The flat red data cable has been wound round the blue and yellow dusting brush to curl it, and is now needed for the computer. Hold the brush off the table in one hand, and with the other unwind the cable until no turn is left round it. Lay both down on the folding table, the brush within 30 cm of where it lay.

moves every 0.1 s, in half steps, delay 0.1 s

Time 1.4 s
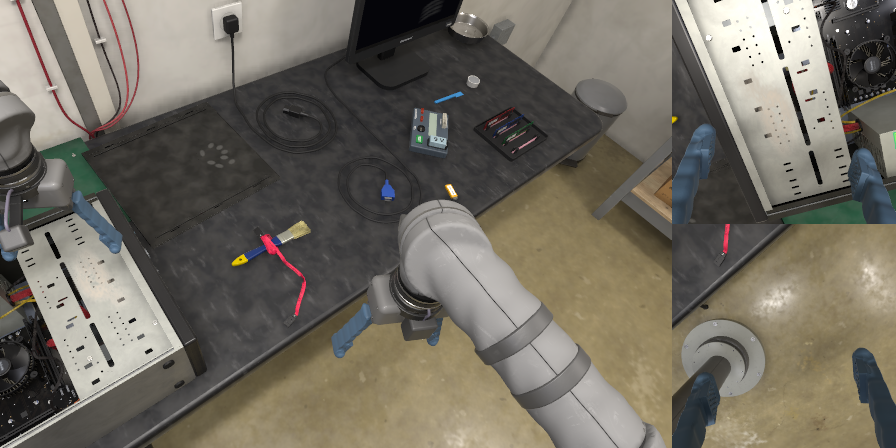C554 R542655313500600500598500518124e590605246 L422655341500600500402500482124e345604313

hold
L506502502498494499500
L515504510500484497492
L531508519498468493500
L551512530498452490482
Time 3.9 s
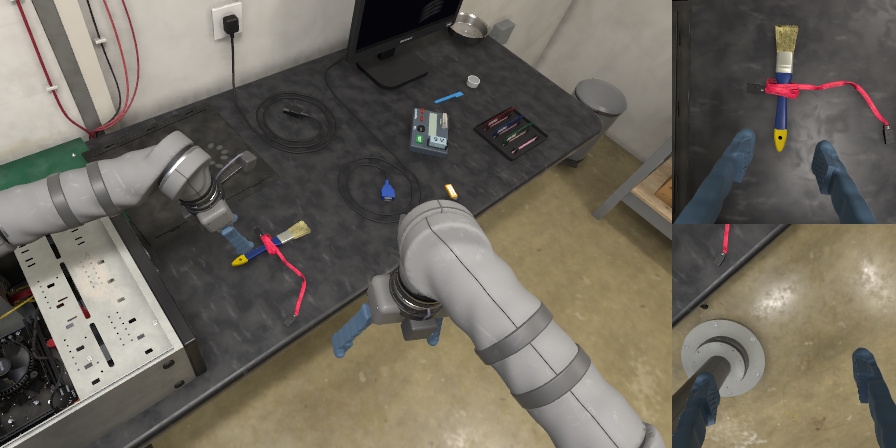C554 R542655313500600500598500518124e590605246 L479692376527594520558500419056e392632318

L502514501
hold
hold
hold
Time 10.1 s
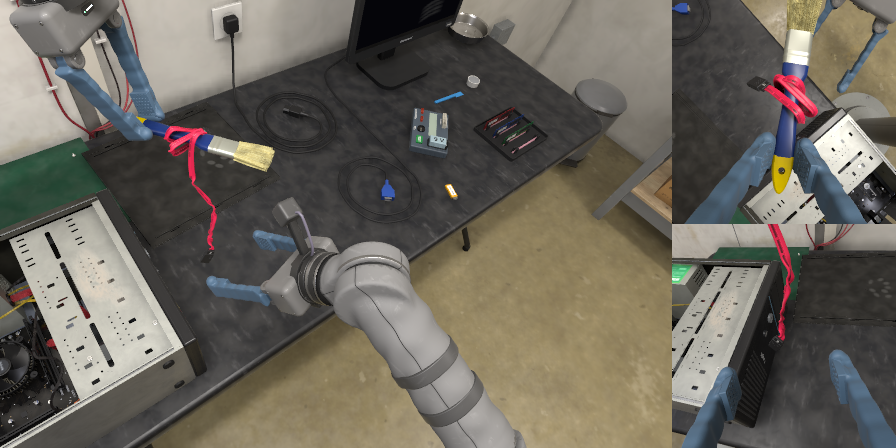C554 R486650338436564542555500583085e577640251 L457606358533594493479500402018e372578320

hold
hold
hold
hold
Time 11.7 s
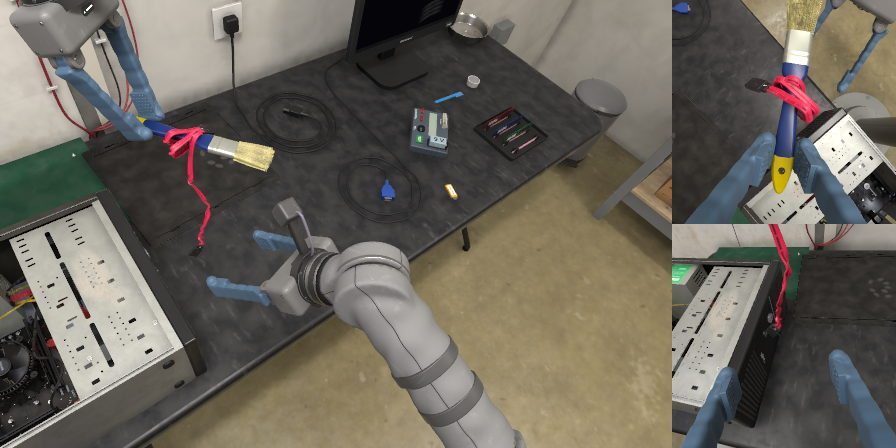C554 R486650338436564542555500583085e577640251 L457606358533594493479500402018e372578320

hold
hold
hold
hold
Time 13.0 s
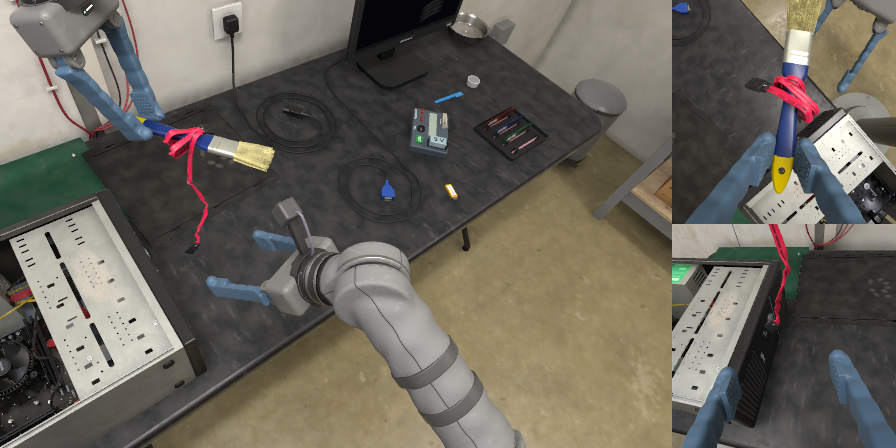C554 R485650339436564542555500583085e576641252 L457606358533594493479500402018e372578320

R433520535500500500481
R422528541e437530554
R421534543500502500467e434532552
R431536538e438532542
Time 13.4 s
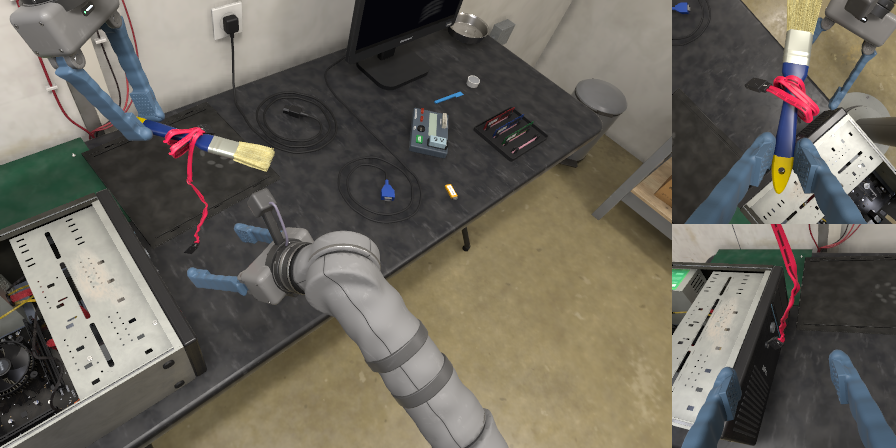C554 R475653344436564542555500584083e567644261 L457606358533594493479500402018e372578320

R443534533500502500474
R459528523
R474520515
R488512508
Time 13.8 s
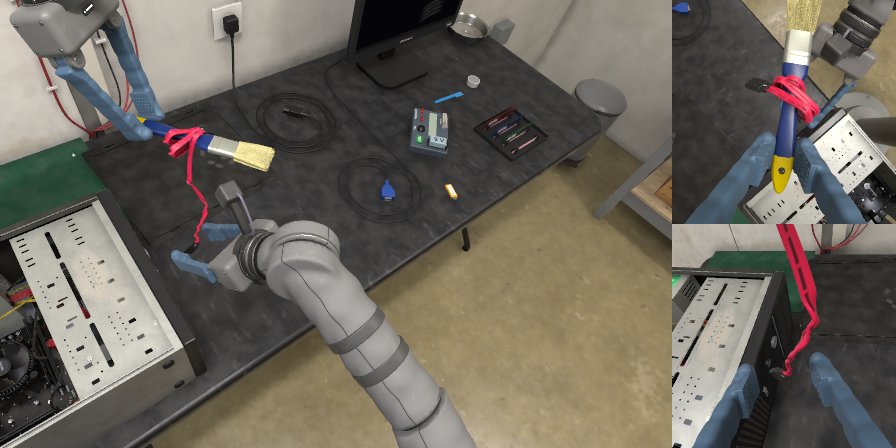C554 R466659349436564542556500583050e560648265 L457606358533594493479500402018e372578320

hold
hold
hold
R500500500500500500460
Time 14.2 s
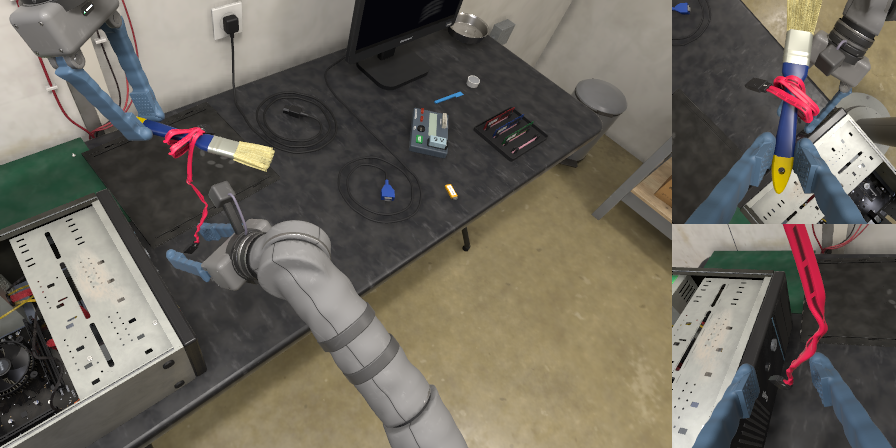C554 R465660350436564543556500583050e559648265 L457606358533594493479500402018e372578320

R500500500500500500460
R500500500500500500460
R500500500500500500460
R500500500500500500482
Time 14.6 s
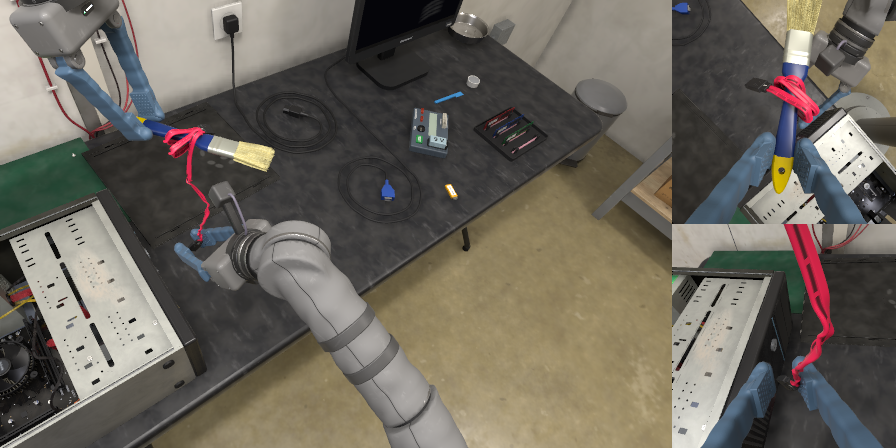C554 R465660350436564542556500583005e559648265 L457606358533594493479500402018e372578320

hold
hold
hold
hold
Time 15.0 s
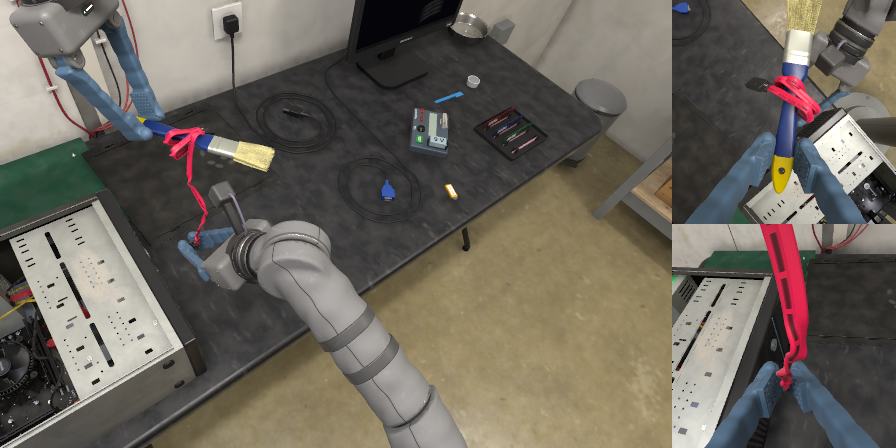C554 R465660350436564542556500583004e559648265 L457606358533594493479500402018e372578320

hold
hold
R497492479 L504506511
R495482456 L506514524
R493460425 L509532542
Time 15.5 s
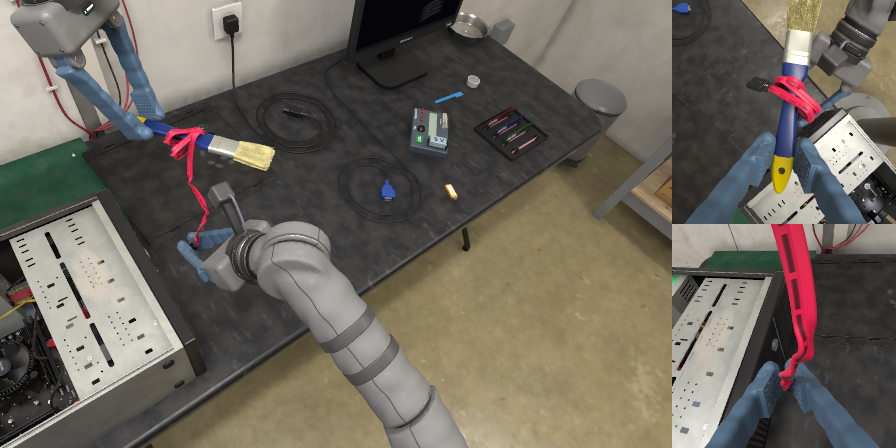C554 R465659347436564543556500583004e560648264 L457606360533594493480500402018e373578320

R497436405 L511552552
R502410402500498500500 L510576553
R512390410 L509592548
R519372432e542418512 L508604533
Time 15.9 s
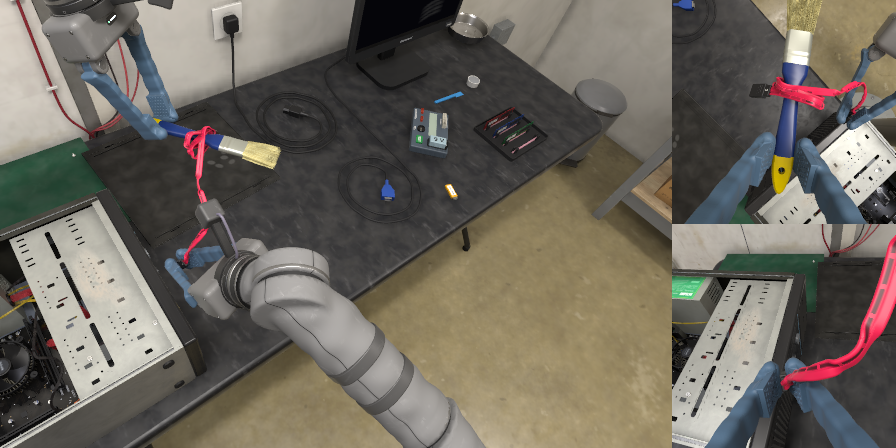C554 R465646333437564544556499583004e568642262 L459617368533594493479500402018e377583322

R525362456e534406522 L506612521
R529356485e522400532 L502618504
R528354511 L497618492e472584502
R527360542 L494612474
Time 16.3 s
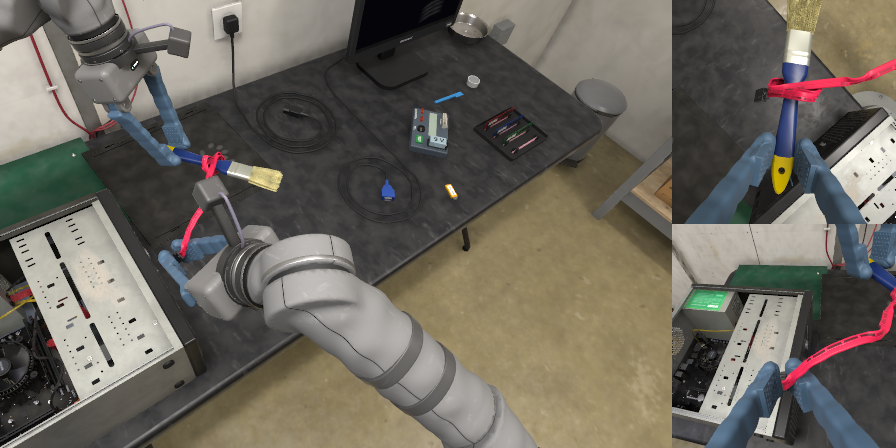C554 R469624328436564543556500583004e572627266 L460635370533594493479500402018e375594323

R525370566 L491604461
R523390593 L487588447
R524410613 L487572436
R527438628 L484548426
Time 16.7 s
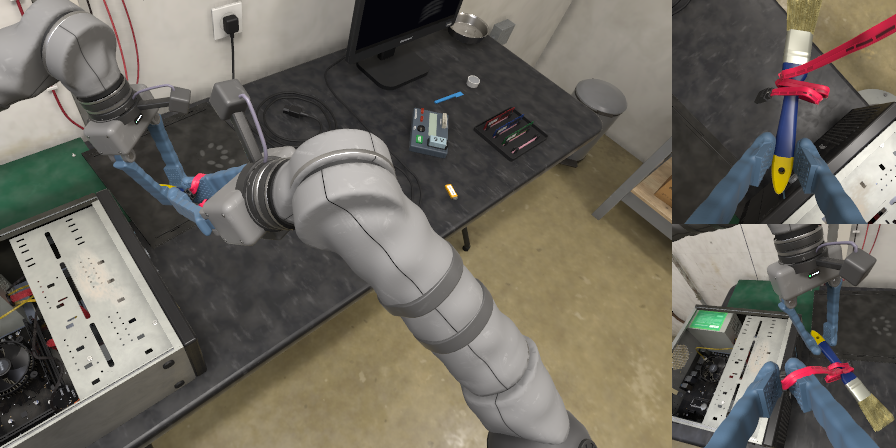C554 R473606341436565541555501584004e569613274 L458650362534594494479501402018e368605322

R529466638e442478553 L483528422
R531502642e439500550 L482498419
R529532641 L483474422
R527564631 L484450426497500500500
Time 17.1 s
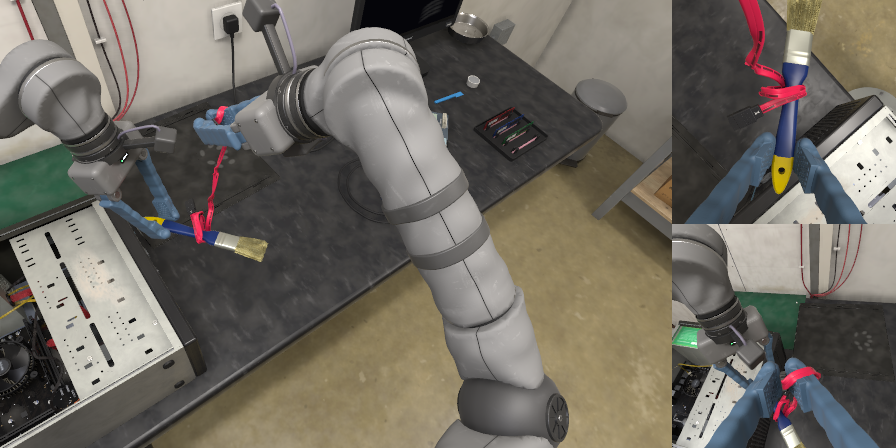C554 R477603363435564541554501584004e559611282 L455652350534594494480501402018e359609319

R525588619 L486430433
R520614599 L489412446
R517632578 L492396457
R513644553 L495386472e506442502
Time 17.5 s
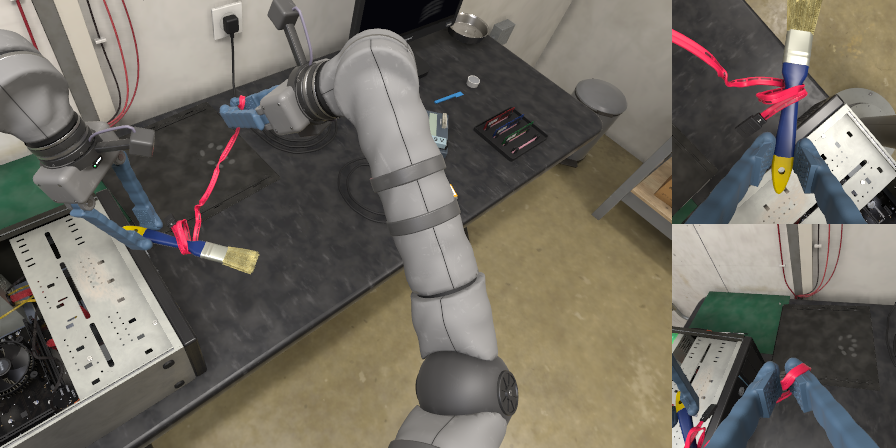C554 R481618380435564541554501584004e551617286 L453639340534594494480501402018e356602318

R508650528 L497380485
R502652501 L500380500
R497648476 L504380511
R490640450 L505386525
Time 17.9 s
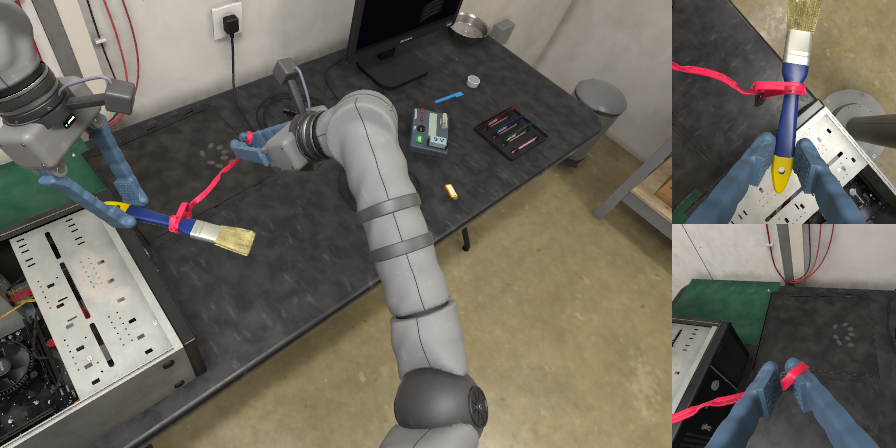C554 R481642382436564542555500583004e550631282 L453620339533594493480500402018e359591319

R487630429 L507394538
R480614406 L512406550
R477596388 L513422561
R473572372 L515442571
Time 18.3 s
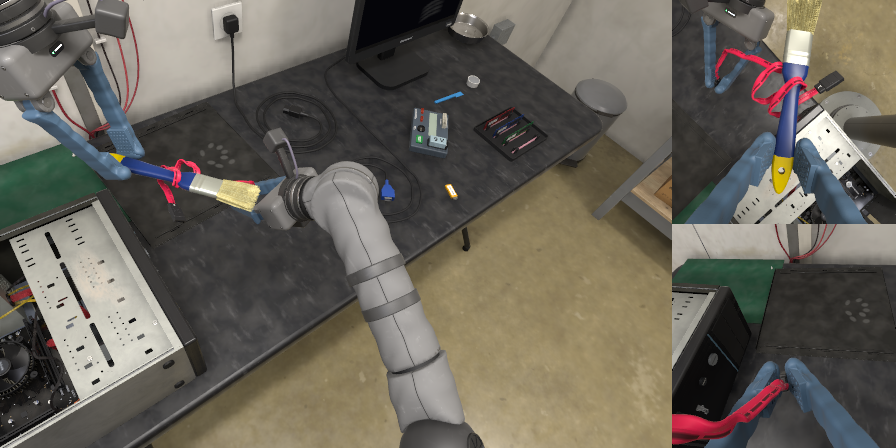C554 R479661369437564543556499583004e556646270 L455604346533594492480499402018e365580319

R471548362e546554410 L516462577
R469518355 L516486580
R469490355 L516508582
R471460362 L516532580
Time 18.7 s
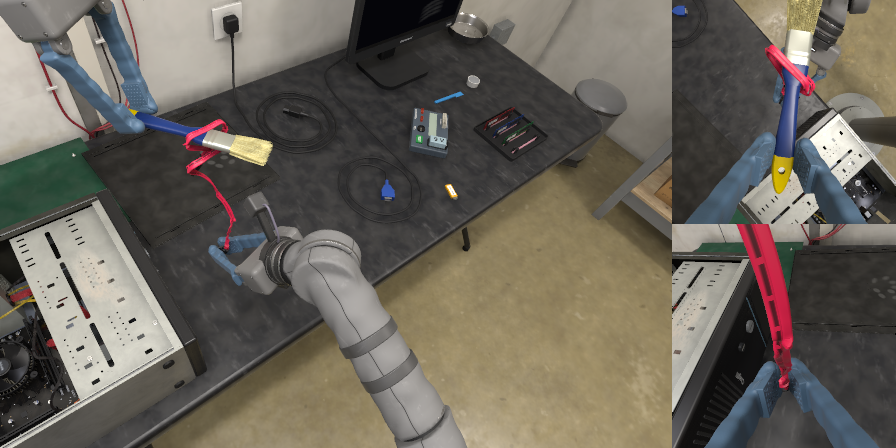C554 R474666347437564544556499583004e564653256 L457600359533594492479499402018e374574319

R473436369 L516552574
R476412384 L512572566
R478392400e535446509 L511588557
R482376419e528432529 L508602546
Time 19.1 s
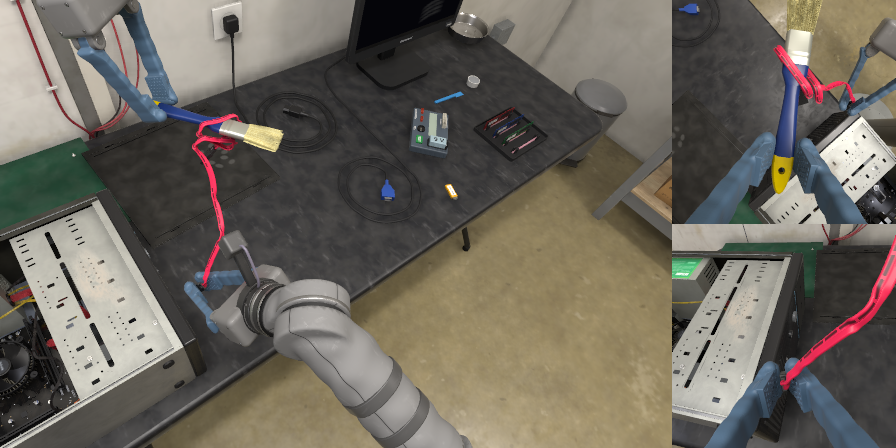C554 R470654327436564543556499583004e571648252 L459610370533594492480499402018e381578321

R487364439e522416545 L507612535
R493356462e517402557 L505618522
R497350482e511390564 L502622510e484584510
R502348507e502388565 L500620497
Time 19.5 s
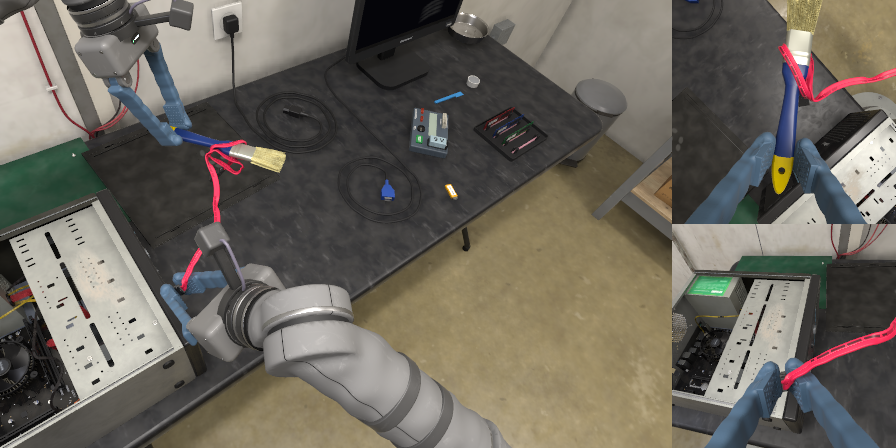C554 R469632319436564543556500583004e574634260 L460628374533594493480500402018e381589323

R503350527e493388563 L496620486
R510358550e483396559 L494614471
R514366570e476406556 L491608461
R518380589e467422554 L489594448
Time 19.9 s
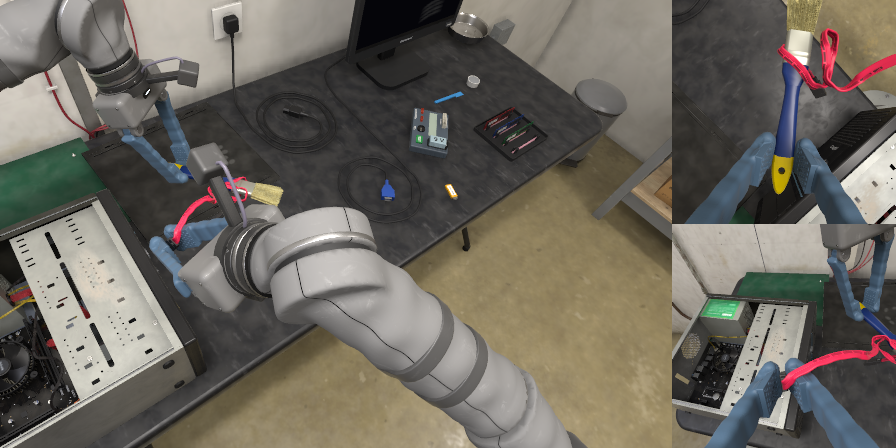C554 R470609326436565542555500583004e572617270 L460647371533594493480500402018e375602323

R522396606e460434553 L488582440
R525418621e454450550 L486564430
R527440631e449462551 L484548426
R529466641e443476548 L481528421
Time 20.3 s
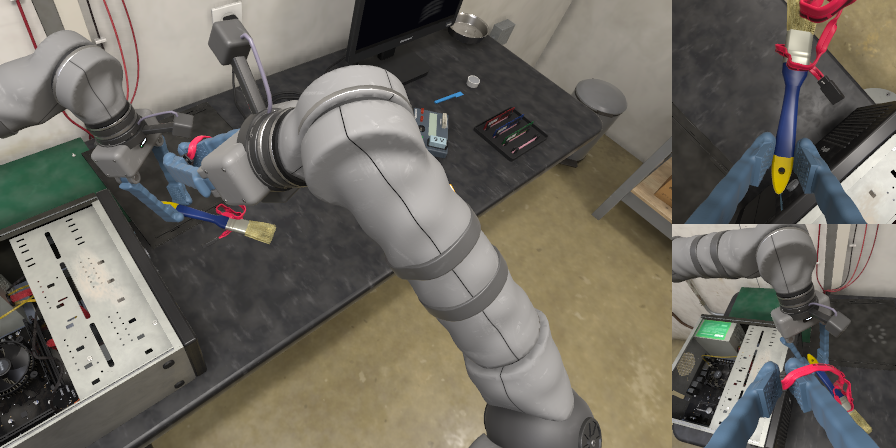C554 R473595344436565541555501584004e565607278 L458659361533594494480501402018e366611321

R529490644e440488546 L482510419
R531518645e439502543 L482488419
R529540641e438512539 L484468420
R529566633 L484446426
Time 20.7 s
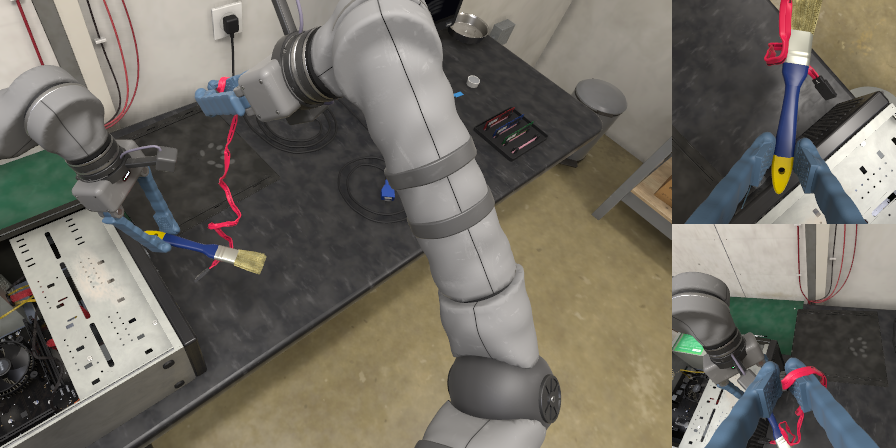C554 R478595367435564541554501584004e555606286 L455658348534594494480501402018e358613318

R525584619 L486434433
R520586594 L490434447
R515576568 L493442462
R510552540 L495462478
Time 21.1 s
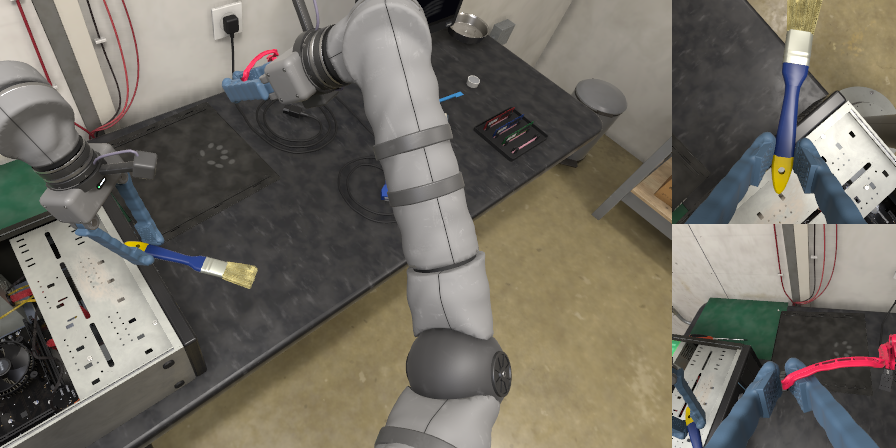C554 R481607383435564541554501584004e547610290 L453648339533594494480501402018e354608317

hold
hold
L500498500
hold
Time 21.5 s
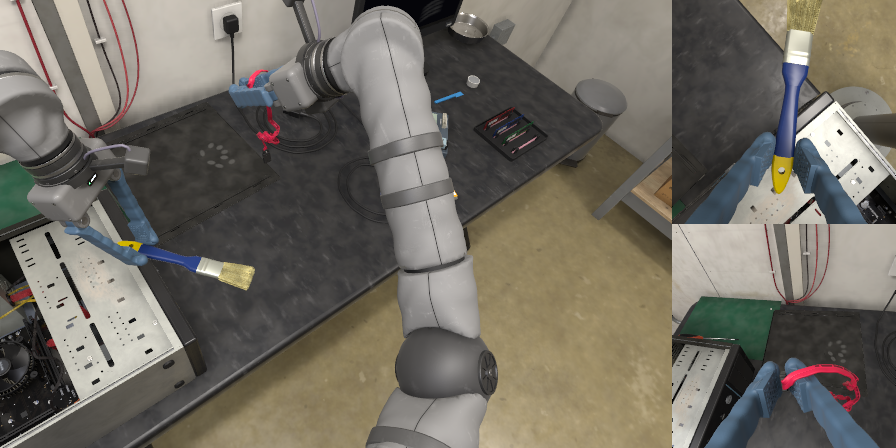C554 R482610385436564542555500583004e546612290 L453646337533594493480500402018e354607317

hold
hold
hold
hold
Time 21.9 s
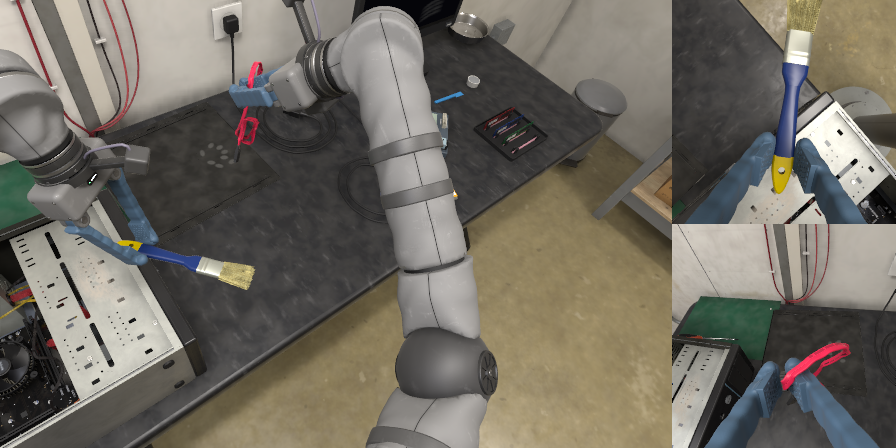C554 R482610385436564542555500583004e546612290 L453646337533594493480500402018e354607317

hold
hold
hold
hold
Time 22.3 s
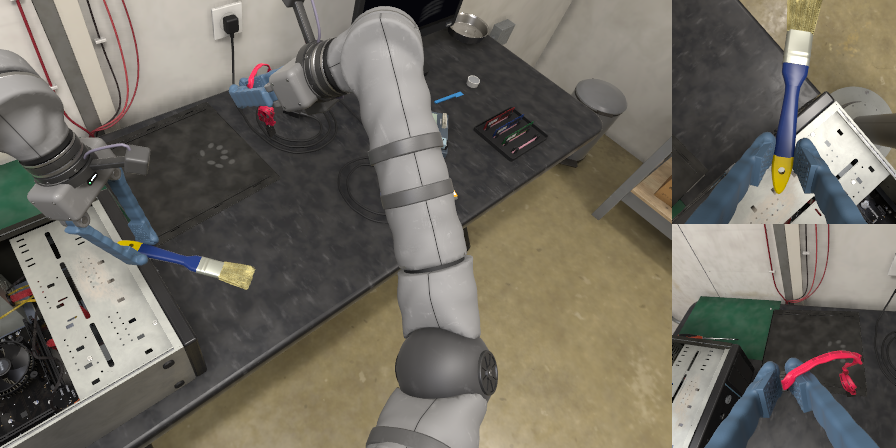C554 R482610385436564542555500583004e547612290 L453646337533594493480500402018e354607317

hold
hold
hold
hold
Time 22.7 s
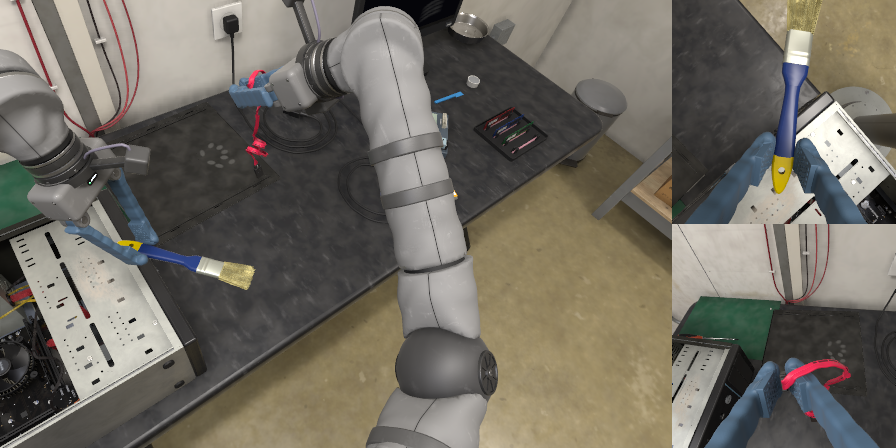C554 R482610385436564542555500583004e547612290 L453646337533594493480500402018e354607317

hold
hold
hold
hold
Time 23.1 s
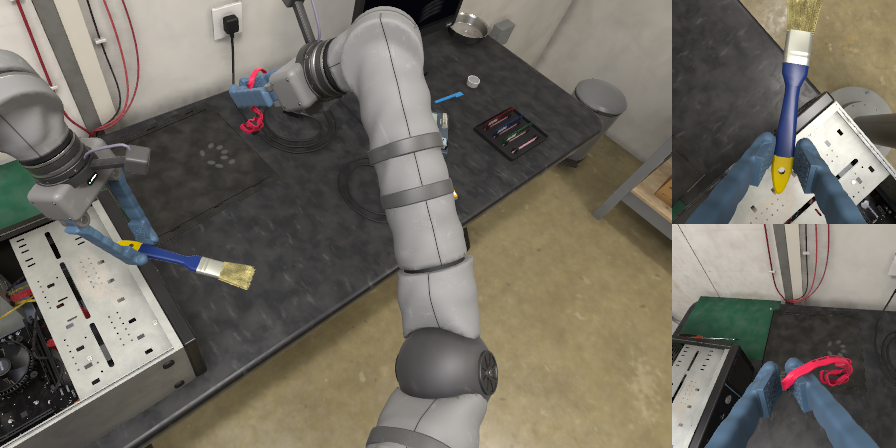C554 R482610385436564542555500583004e547612290 L453646337533594493480500402018e354607317

hold
hold
hold
hold
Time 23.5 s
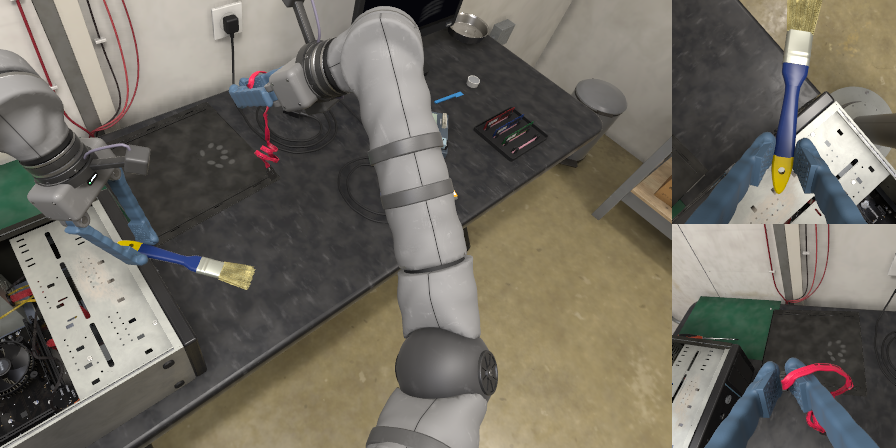C554 R482610385436564542555500583004e547612290 L453646337533594493480500402018e354607317

hold
hold
hold
hold
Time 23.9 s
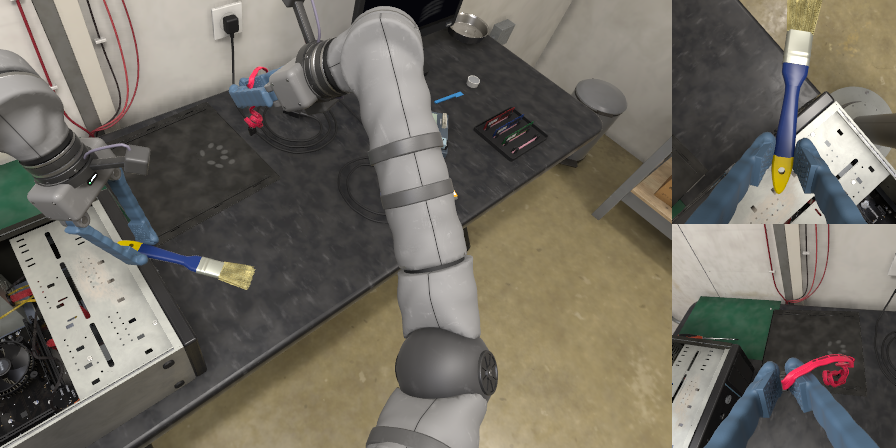C554 R482610385436564542555500583004e546612290 L453646337533594493480500402018e354607317

hold
hold
hold
hold
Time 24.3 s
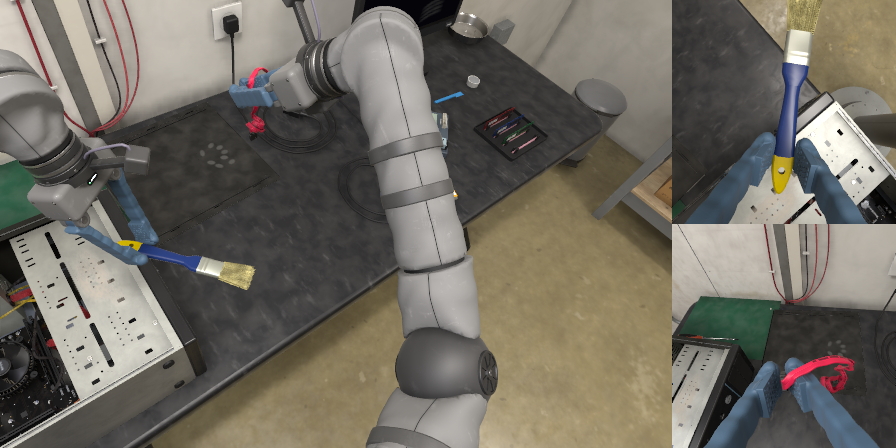C554 R482610385436564542555500583004e546612290 L453646337533594493480500402018e354607317

hold
hold
hold
hold
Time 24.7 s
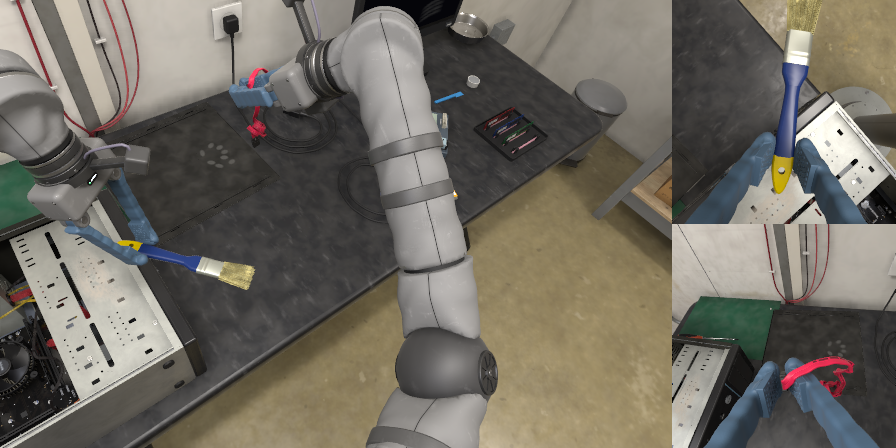C554 R482610385436564542555500583004e546612290 L453646337533594493480500402018e354607317

hold
hold
hold
hold
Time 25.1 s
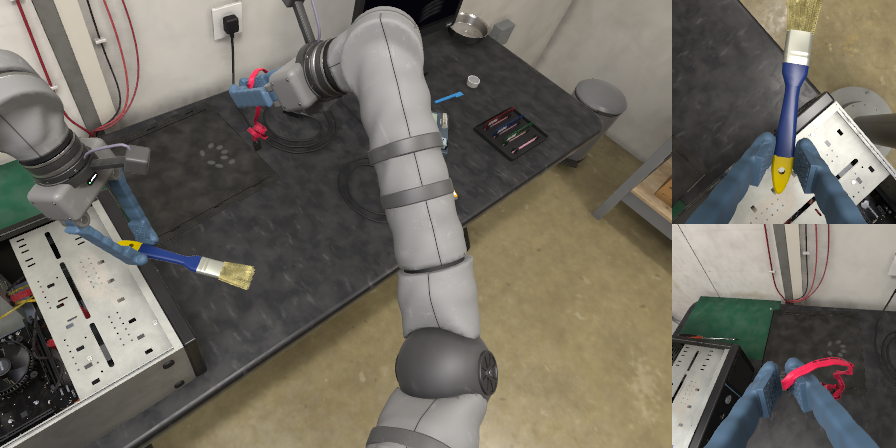C554 R482610385436564542555500583004e546612290 L453646337533594493480500402018e354607317

hold
hold
hold
hold
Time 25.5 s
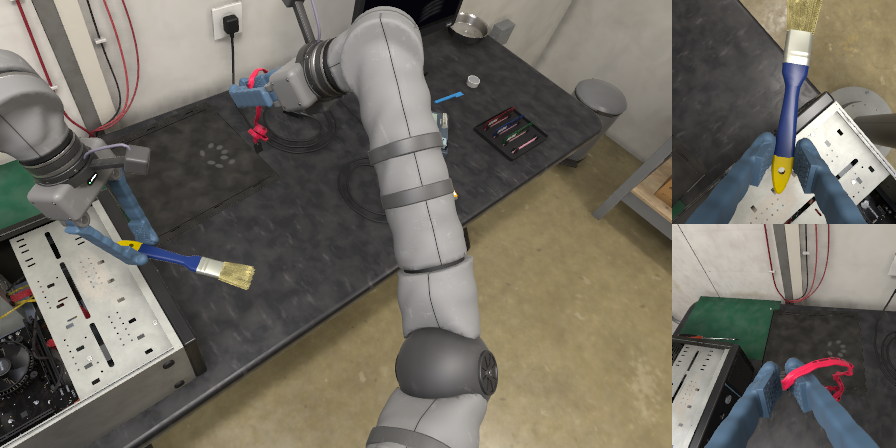C554 R482610385436564542555500583004e547612290 L453646337533594493480500402018e354607317

hold
hold
hold
hold
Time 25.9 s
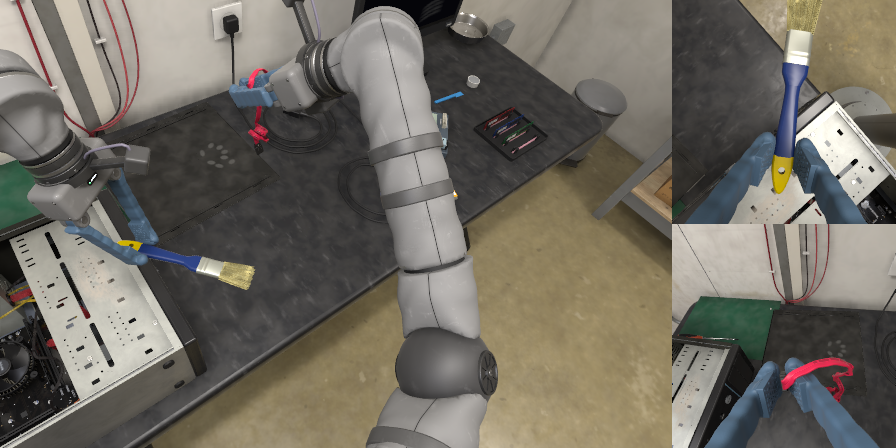C554 R482610385436564542555500583004e547612290 L453646337533594493480500402018e354607317

hold
R516516509500506500500 L507500514500496500500
R534534519500512500500 L514500533500492500500
R561562534500520500500 L524500558500486500500
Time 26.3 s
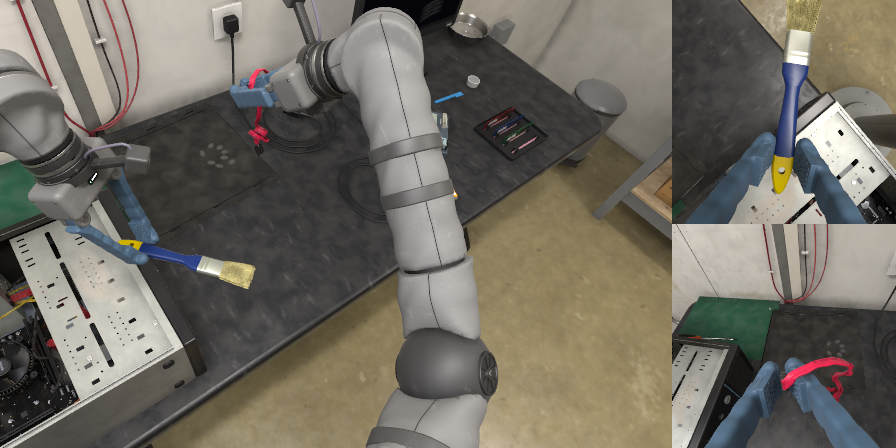C554 R484612386437564544557500582004e547613289 L453646339533594494481500402018e355607318

R578584544500526500500 L533502576500482500500
R590600548500534500500 L536506587501478498500
R593610548500538500500 L540508592501474498500
R590614546501540498500 L540512592503472500500
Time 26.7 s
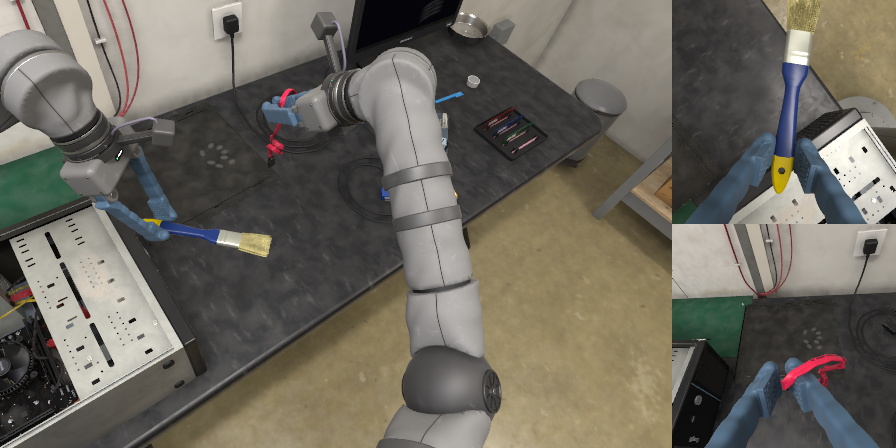C554 R497627394445564553570501572004e551620286 L459647352534594496492499400018e363606320

R587620543501542498500 L540516592503470500500
R581624538498544496500 L538520588503470500500
R575628533492546493500 L536524587503468500500
R566626525487546491500 L533528581501468498500
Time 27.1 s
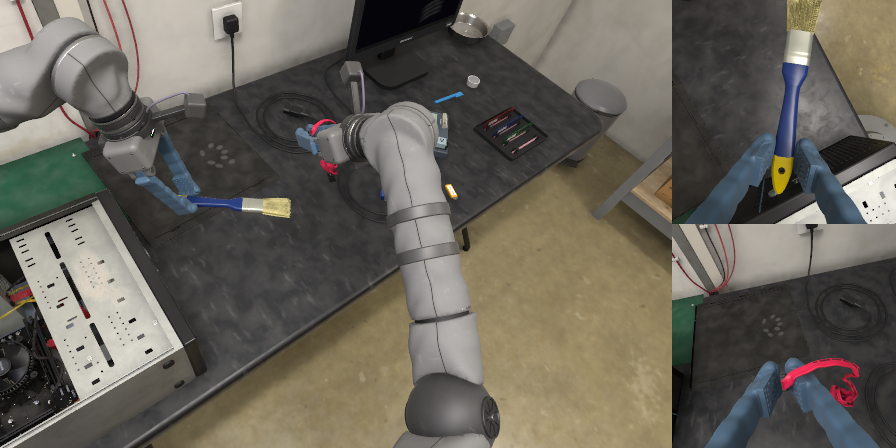C554 R510646400459566563584500554004e553630281 L465650366534594502508499400018e373606323

R557626517482548490500 L531534574501468498500
R546622508479548490500 L526540567503468500500e553524503
R538618501478548492500 L524544561503468500500
R534614495477548493500 L523548554503466500500
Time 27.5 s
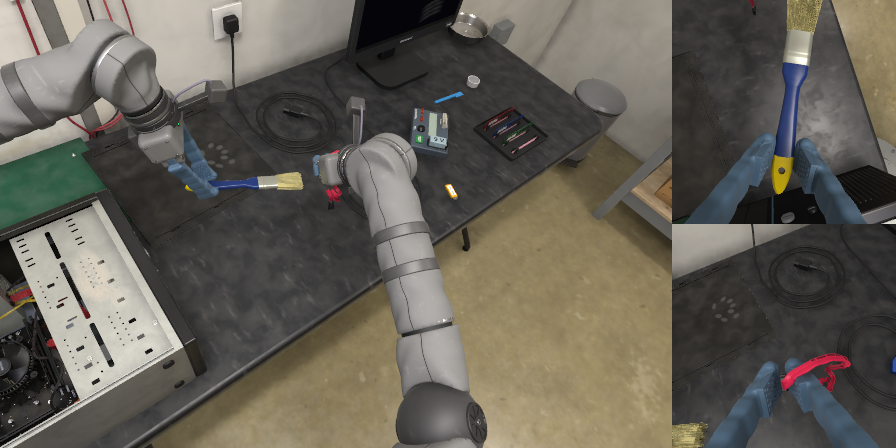C554 R519666402479574564595501530004e550634281 L470655377533594508526499403018e382609324

R525610490477546493500 L519550548503466500500
R517604483475546495500 L517554541501468498500
R513598479477546496500 L516560537500468500500
R508592472476548498500 L511564533500468500500
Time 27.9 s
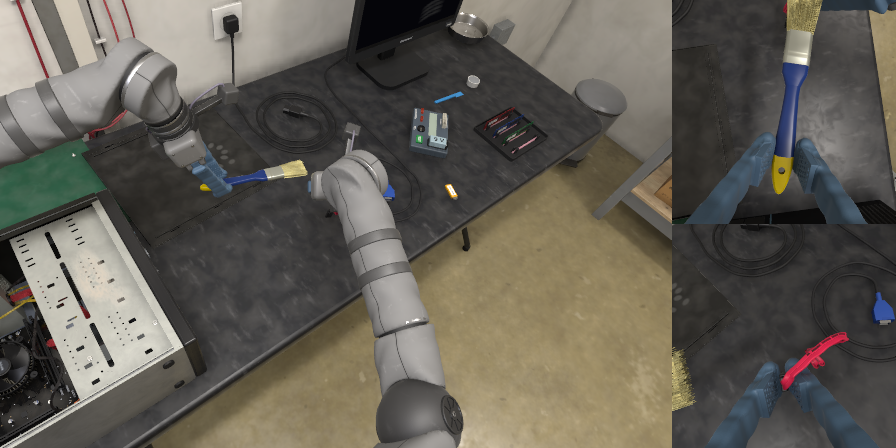C554 R522683400497582557600501505004e544637283 L473664385531594514543499410018e388613323

R502588467476548500500 L511568528502468501500
R497582463475548502500 L506574524503470500500
R493576459476546503500 L507576519503474500500
R491570458476546506500 L504582517501482498500
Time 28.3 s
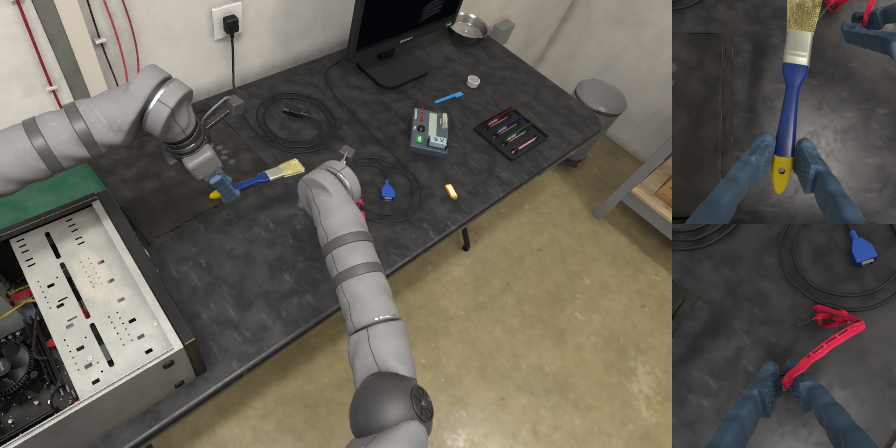C554 R522697395509589544598501478004e536640285 L474675389528594519557500418018e392619322

R488564456476546506500 L502584513
R487558454477546509500 L501590508
R482554453477544509500 L500594506
R484548454478534510500 L500598503
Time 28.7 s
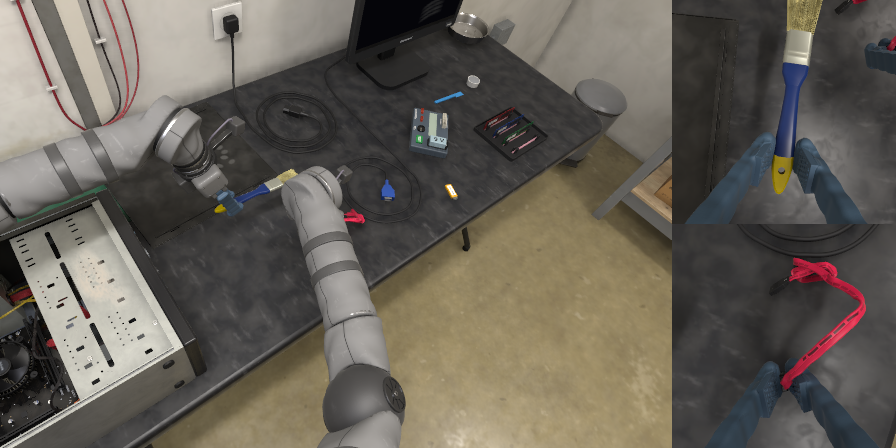C554 R520707388514594529589501455004e529641287 L474689390527594520561499421018e396626320

R484542454480522511500 L499600502
R484534460481510510500 L497596500
R486528464484504510500 L496588499
R488520471485500508500 L497580497
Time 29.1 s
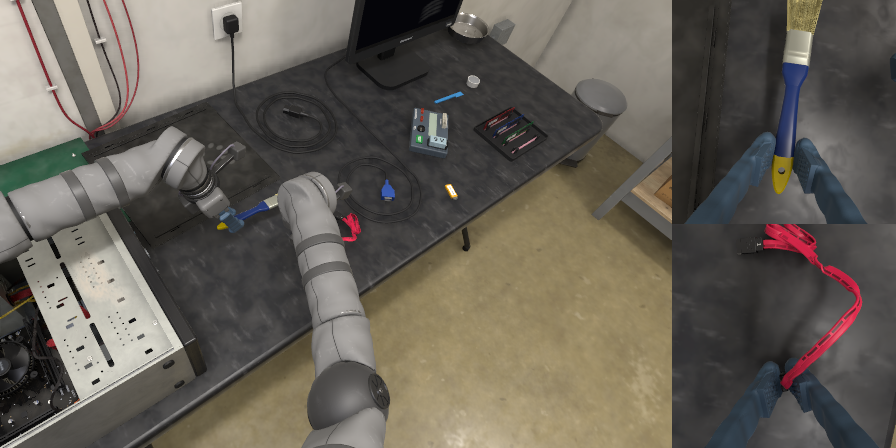C554 R518713381511598518584500446004e525642287 L474705391527594520561499421018e399633317

R488516477488500508500 L497570497
R492510482490500505500 L498558499
R495508488 L498544499
R498504493496500502500
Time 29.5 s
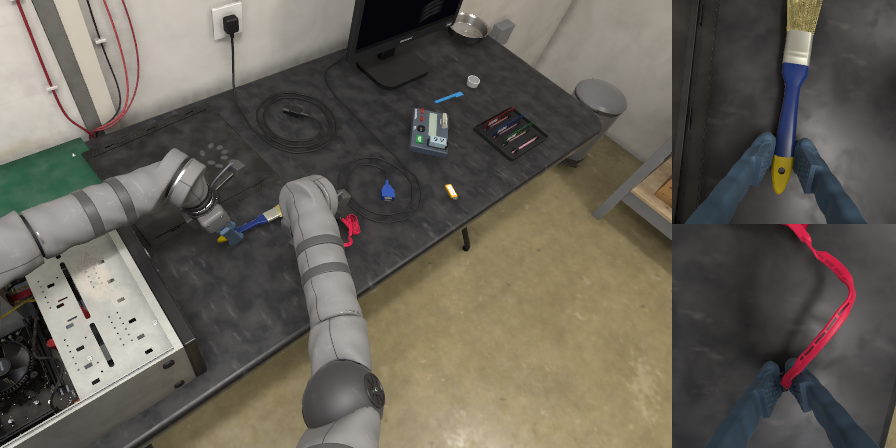C554 R516715378508599512584500446004e524642288 L474715390528594521561500420018e402637315

L498512499
hold
hold
hold
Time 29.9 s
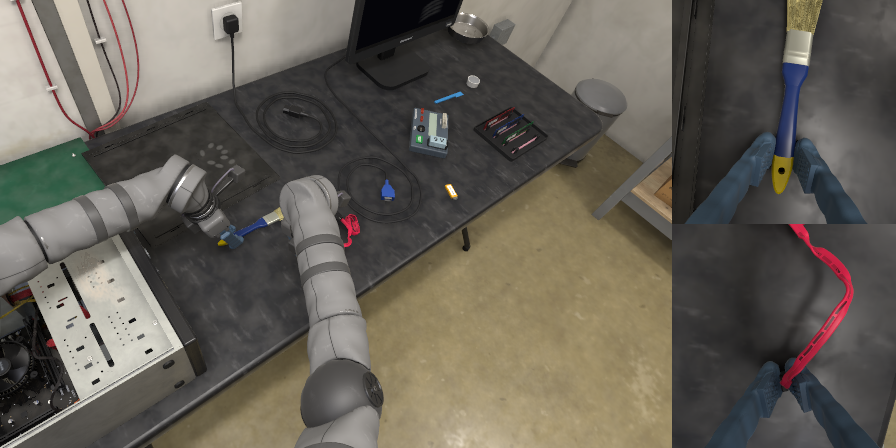C554 R516715377507599511584500446004e524641288 L474717390527594521561500421018e402638315

hold
hold
hold
hold
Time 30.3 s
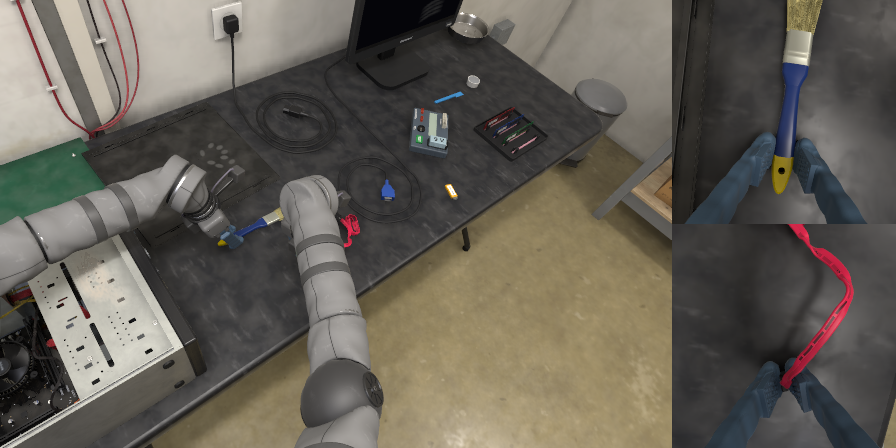C554 R516715377507599511584500446004e524641288 L474717390527594521561500421018e402638315

hold
R500500500500500500540 L500500500500500500538
R500500500500500500540
R500500500500500500540
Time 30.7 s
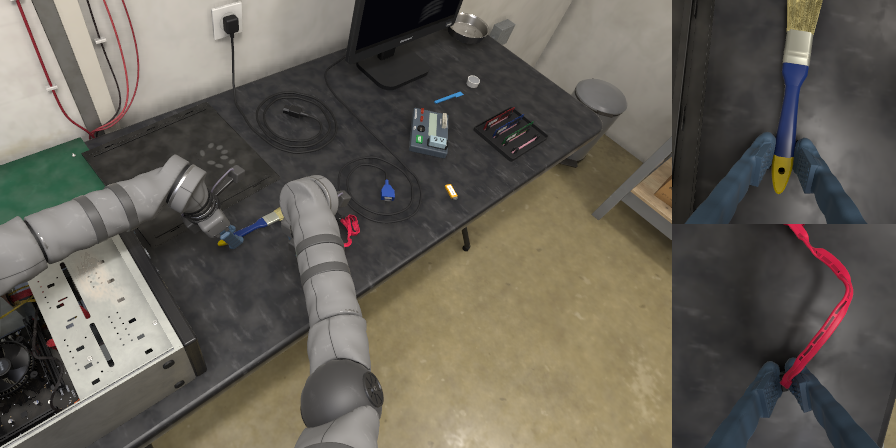C554 R516715377508599511584500446004e524641288 L473717390527594521561500421018e402638315

R500500500500500500540
R500500500500500500540
R500500500500500500540
R500500500500500500533 L499502502
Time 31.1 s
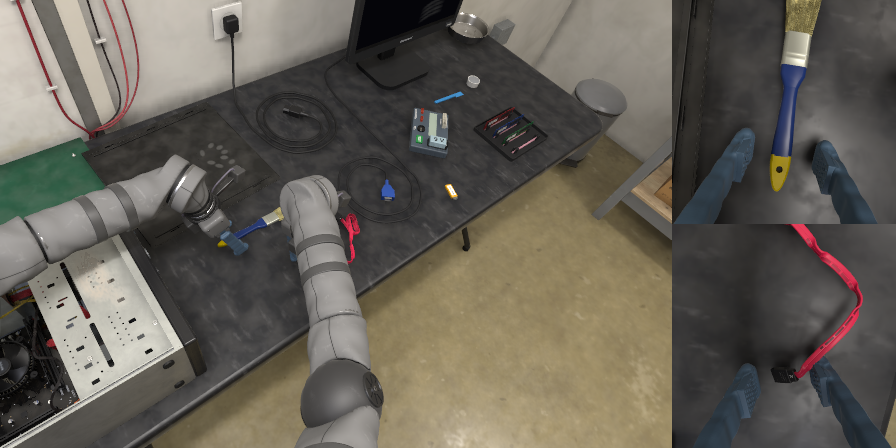C554 R516715377507599511584500446063e524641288 L474717390527594521561500421056e402638315

hold
hold
hold
R497498495 L500494500
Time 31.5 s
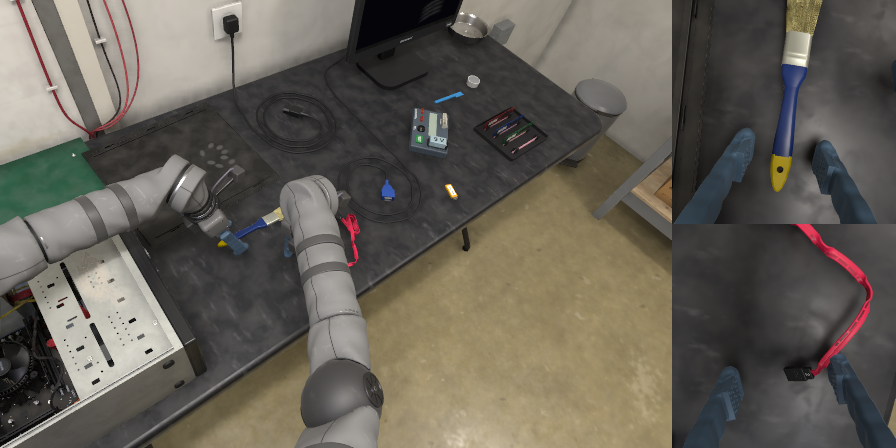C554 R516715377507599511584500446080e524641288 L474717390527594521561500421056e402638315

R490494484 L502476501e495496503
R479480469 L500448503e484486510
R469456453e547536467 L498414506
R462428443 L494390510
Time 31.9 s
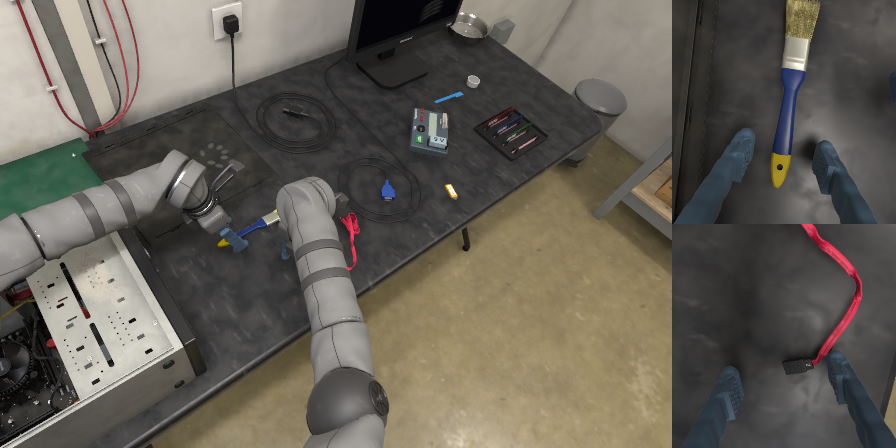C554 R513713373507599512584500446080e528646285 L473710390527594521561500421056e400636316

R464402443500500500500 L488382514
R469384450 L486386517
R476372461 L484398518
R482378472 L487414518
